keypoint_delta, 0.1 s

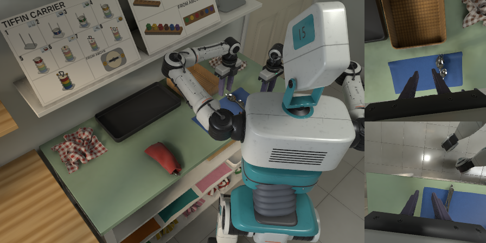R 425 1092 1179, 0 100 0, -78 0 -63, 42. L 213 1048 1161, 0 100 0, 75 0 66, 44. Base. Camera 1942, 0 74 67, 100 0 0

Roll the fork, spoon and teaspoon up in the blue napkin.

R492500501499500501501500499 L498500499 B500500494
